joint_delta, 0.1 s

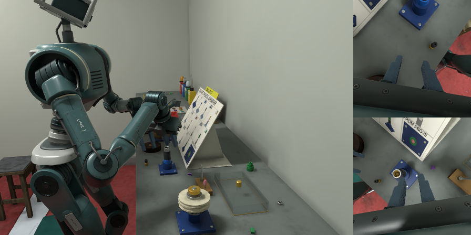R joints 28 34 -39 126 -130 92 1, 390 -89 936, 24 38 -89, 84 -54 -1, 26. L joints 7 42 -47 135 -147 73 2, 295 80 854, 25 -44 -86, -87 -50 0, 41. Torso joints 441. Base. Camera 356 -1069 1320, 6 96 -28, 100 -7 -3

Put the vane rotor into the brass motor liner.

R487545555466539471448500 B500500500
